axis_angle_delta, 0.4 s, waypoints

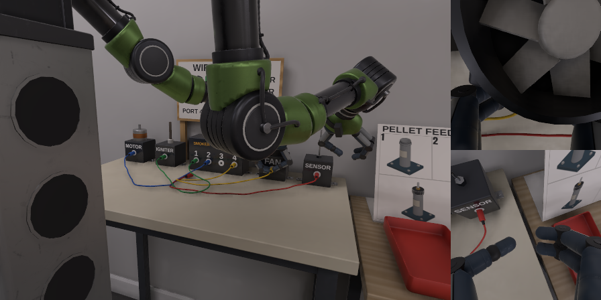R 503 -420 134, 48 -23 -85, -27 -96 11, 24, tips 0 -21 129, 12 21 131, -12 20 131. L 585 -198 32, 8 2 -100, 20 -98 -1, 5, tips 0 11 125, 12 -11 130, -12 -12 129. Base. Camera -303 -366 312, 91 34 -22, 35 -93 2

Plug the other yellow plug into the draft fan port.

right position: 0.0 0.0 0.0; rotation: 0.78 0.62 0.10 0.7; gripper: 2.5; thumb: 0.0 0.0 0.0; index: 0.0 0.0 0.1; middle: 0.0 0.1 0.0
left position: -0.3 -0.1 0.0; rotation: -0.30 -0.91 0.29 0.4; gripper: 0.0; thumb: 0.0 -1.5 -1.0; index: 0.0 1.5 -0.9; middle: 0.0 1.4 -0.8
base: 0.0 0.0 0.0
